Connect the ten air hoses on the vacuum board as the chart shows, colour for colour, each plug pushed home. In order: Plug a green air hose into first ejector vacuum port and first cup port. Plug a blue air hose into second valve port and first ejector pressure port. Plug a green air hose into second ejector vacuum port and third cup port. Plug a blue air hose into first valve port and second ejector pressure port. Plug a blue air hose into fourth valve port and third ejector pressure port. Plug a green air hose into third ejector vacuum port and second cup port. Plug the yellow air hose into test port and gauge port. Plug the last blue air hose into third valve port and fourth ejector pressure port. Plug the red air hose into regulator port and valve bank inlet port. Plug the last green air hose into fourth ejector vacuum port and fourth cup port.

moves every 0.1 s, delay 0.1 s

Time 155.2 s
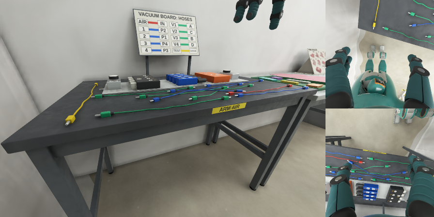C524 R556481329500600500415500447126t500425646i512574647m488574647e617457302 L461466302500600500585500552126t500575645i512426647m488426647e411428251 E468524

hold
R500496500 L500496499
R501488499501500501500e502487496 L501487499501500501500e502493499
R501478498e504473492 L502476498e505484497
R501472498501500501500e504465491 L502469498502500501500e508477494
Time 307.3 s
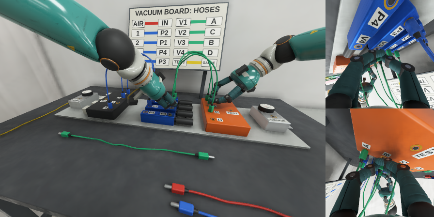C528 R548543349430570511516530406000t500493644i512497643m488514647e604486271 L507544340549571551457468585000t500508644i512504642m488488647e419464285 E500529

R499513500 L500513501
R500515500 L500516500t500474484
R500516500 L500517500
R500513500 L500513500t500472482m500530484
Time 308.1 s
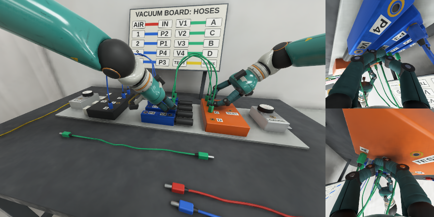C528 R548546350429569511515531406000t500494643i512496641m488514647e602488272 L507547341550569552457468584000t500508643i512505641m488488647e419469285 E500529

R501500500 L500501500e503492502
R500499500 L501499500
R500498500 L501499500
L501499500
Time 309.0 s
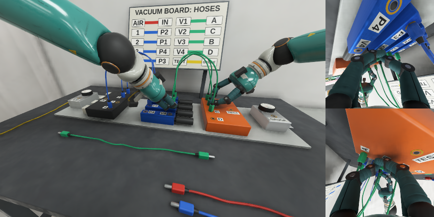C528 R548545349430571511516530406000t500494643i512496642m488514648e604486271 L507546341549571551457468585000t500507643i512505641m488487648e419465285 E500529

R500501500t500499500i500500499m500501500 Lt500501500i500500499m500499500
Rt500498500i500501500m500502500 Lt500502500i500499500m500498500
R501502499t500497499i500502499m500502499 Lt500503500i500498500m500498500
Rt500497499i500504499m500503499 Lt500503499i500496500m500497499
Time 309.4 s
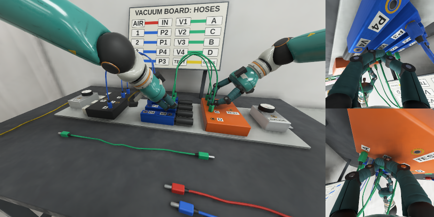C528 R548545349430570511516531406000t500492644i512498642m488518648e604486271 L507546341549571551457468585000t500510644i512503642m488485648e419465285 E500529

R502502499t500491501i500516503m500506499 L499502499t500508501i500484503m500495499
R508495498t500491502i500517504m500504499 L495495494i500482504m500496499
R515487496t500493502i500515504m500499499 L490487488t500506501i500484504m500498499
R519480495t500496501e512485494 L486481485t500503501m500500499
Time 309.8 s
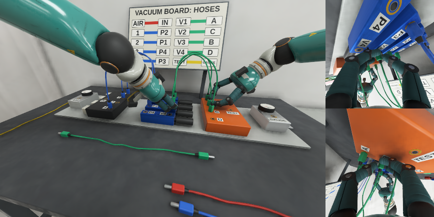C528 R550543348430571511516531406016t500483645i512512644m488522647e606485270 L505544339549571551457468585016t500517645i512488645m488480647e416463284 E500529

R521478495500499500500e512483494 L486479483
R522471493500497498500i500503501e512480494 L488477482497501502500i500497501
R519468489498494495500t500499500e510478496 L493479480494501505500t500501500
R512461488499491492500 L502481484491501508500e520453498
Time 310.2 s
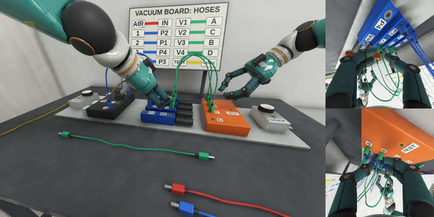C528 R559532345431572509519530407021t500481645i512518646m488520647e612476267 L500535331548573549459469586021t500520645i512482646m488481646e411452281 E500529

R505464486499488489500 L509490487488502511500e538452500
R501463486499486488500 L513491492487502512500
R499464486499486488500 L514492493487501512500
R498467487500486488500 L515493491487501512500
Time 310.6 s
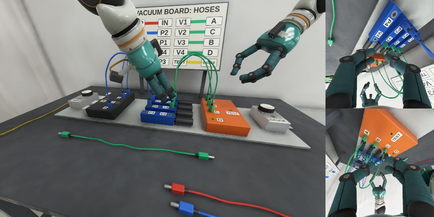C528 R562516339443582497540524412022t500480645i512519647m488519647e610464268 L503530326536586535465477591022t500520645i512481647m488481646e427436280 E500529

R498467489501486488500 L515492489486502512500
R498470491502487488500 L516489487486502512500
R498474493502487488500 L517487484487502512500
R499478496502486488500 L518484482488502512500
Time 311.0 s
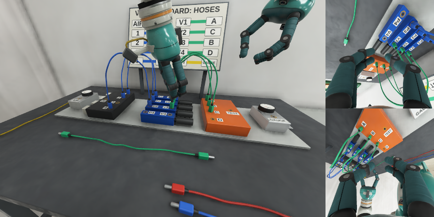C528 R562504335458590490558518420022t500480645i512519647m488519646e608456269 L508527322522596519470488595022t500520645i512481647m488481646e435436282 E500529

R499480498503486489500 L518483481487501512500
R498482499504487489500 L518483481487501512500
R499483500505487489500 L518482481488502513500
R499482500505486489500 L518482480488502513500
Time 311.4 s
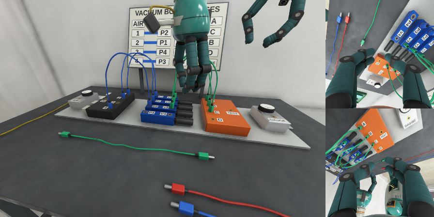C528 R562495334476596488575510434022t500480645i512519647m488519647e602449272 L515519313505600501473501596022t500520645i512481647m488481646e449436281 E500529

R499483499505487490500 L517484481489501512500
R499490499503493494500 L510490488493501507500
R500497500501498498500
hold
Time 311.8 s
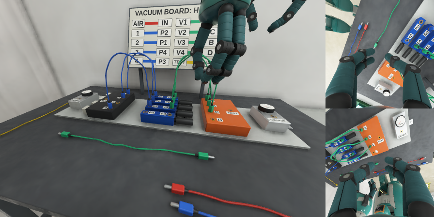C528 R562488334491599491585503448022t500480645i512519647m488519647e598444272 L521513306488598486475511596022t500520645i512481647m488481646e464438279 E500529

hold
hold
hold
B501501500
B502503502
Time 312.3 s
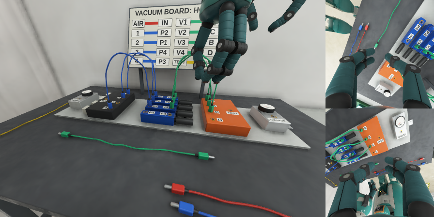C528 R562488334491599491585503448022t500480645i512519647m488519647e599444272 L521513306489598486475511596022t500520645i512481647m488481646e464438279 E500529

B504507505
B506511508
R498500500 B508515510
B510518512
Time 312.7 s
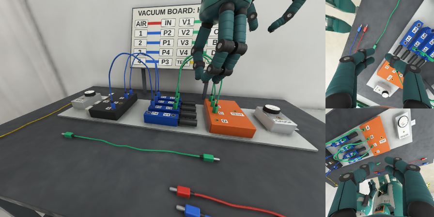C528 R562488334491599491585503448022t500480645i512519647m488519647e598444273 L521513306488598486475511596022t500520645i512481647m488481646e463438279 E500529

B511522514
B513525516
B515528518
B516530520
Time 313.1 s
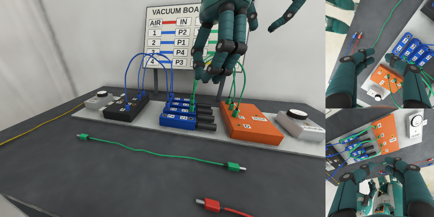C528 R562488334491599491585503448022t500480645i512519647m488519647e596444274 L521513306489598486475511596022t500520645i512481647m488481646e461438280 E500529

B517532522
B518534523
B519536524
B519538525
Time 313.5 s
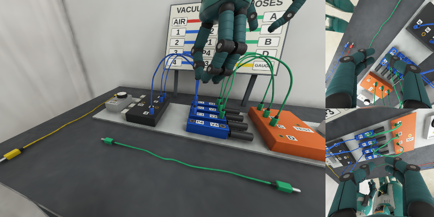C528 R562488334491599491585503448022t500480645i512519647m488519647e596444274 L521513306489598486475511596022t500520645i512481647m488481646e461438280 E500529

B520539526
B520540526
B521540526
B521539526
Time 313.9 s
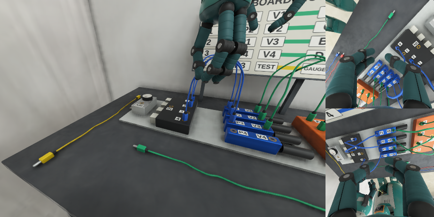C528 R562488334491599491585503448022t500480645i512519647m488519647e596444274 L521513306489598486475511596022t500520645i512481647m488481646e461438280 E500529

B520538526
B519538526
B519537525
B519536524
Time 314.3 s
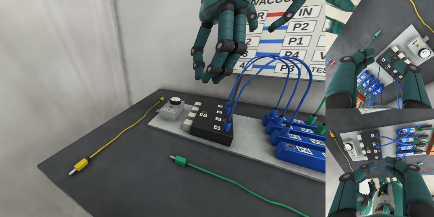C528 R562488334491599491585503448022t500480645i512519647m488519647e596444274 L521513306489598486475511596022t500520645i512481647m488481646e461438280 E500529

B518534522
B516531521
B515528519
L501499499500500501500 B514526517
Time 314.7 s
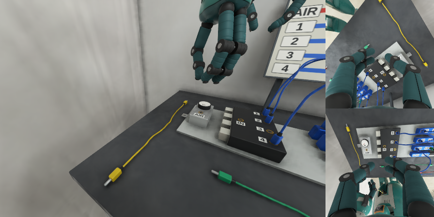C528 R562488334491599491585503448022t500480645i512519647m488519647e599444272 L521513306489598486475511596022t500520645i512481647m488481646e464438279 E500529

B512523515
B510519513
B508516511
B507512508
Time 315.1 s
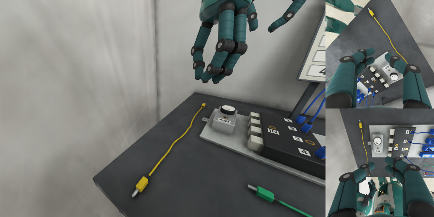C528 R562488334492599491585503448022t500480645i512519647m488519647e599444272 L521513306488598486474511596022t500520645i512481647m488481646e465438279 E500529

L501500499 B505509506
B503505504
hold
hold
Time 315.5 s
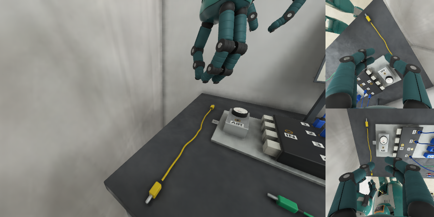C528 R562488334491599491585503448022t500480645i512519647m488519647e599444272 L521513306488598486474511596022t500520645i512481647m488481646e464438279 E500529

hold
hold
hold
hold
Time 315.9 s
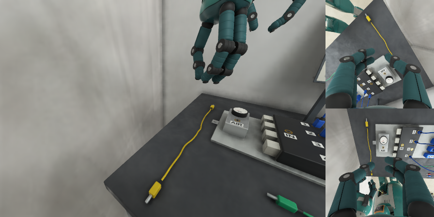C528 R562488334491599491585503448022t500480645i512519647m488519647e599444272 L521513306488598486474511596022t500520645i512481647m488481646e464438279 E500529

hold
hold
R499521504503495495500 L505512492500498500500
R499541507507491490500 L509524484499496501500
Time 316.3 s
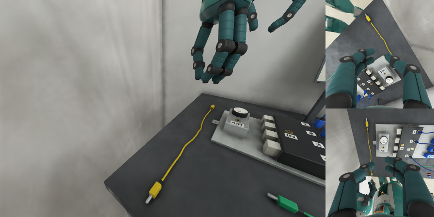C528 R562491334494600493587501450022t500480645i512519647m488519647e599445273 L522514305488598486473511596022t500520645i512481647m488481646e465439279 E500529

R498551508509489488500 L510530480499495501500
R499547509510489488500 L509527482499494501500
R498545509510488489500 L500527484499494501500
R498542508510488490500 L489527488499494501500
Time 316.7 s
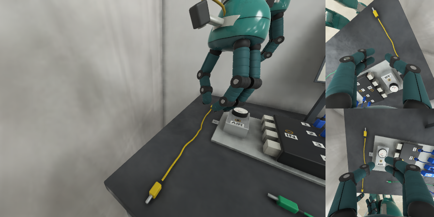C528 R562512339512599507593491465022t500480645i512519647m488519647e599452274 L525527297487598483465512593022t500520645i512481647m488481646e467443280 E500529

R498537508511489490500 L477526492499495500500
R499534509512489490500 L468526495499495501500
R499534509512488491500 L463524497499494501500
R499531508511489492500 L465523498499495501500
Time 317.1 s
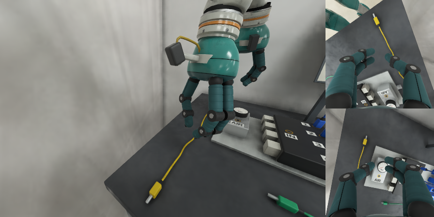C528 R561527343524594526596481479022t500480645i512519647m488519647e599458275 L513538294488597481458512590022t500520645i512481647m488481646e457445283 E500529

R500519504507493495500 L478514499499497500500
hold
L499500500
hold
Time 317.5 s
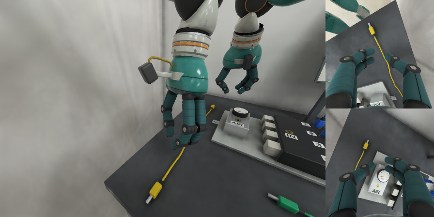C528 R561532344526591533596478484022t500480645i512519647m488519647e599460275 L507541294488597480455513588022t500520645i512481647m488481646e453446284 E500529

R500501500
hold
L498501496497500503500
L494504490491501507500
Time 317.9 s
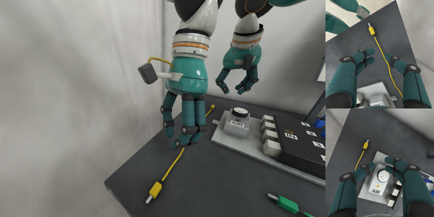C528 R561532344526591533596478484022t500480645i512519647m488519647e599460275 L506541293487597478455514588022t500520645i512481647m488481646e453446284 E500529

L492507486487502510500
L491508484485502511500
L490508484485502511500
L490508484485501511500
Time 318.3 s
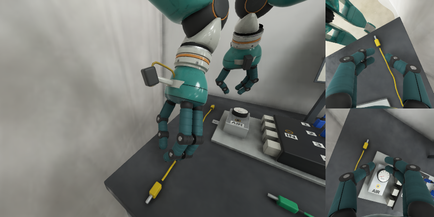C528 R561532344526591533596478484022t500480645i512519647m488519647e599460275 L502544286472587460455525586022t500520645i512481647m488481646e459455285 E500529

L490509484485501511500
L490512484485502511500
L492511488489502509500
L497506494495501505500
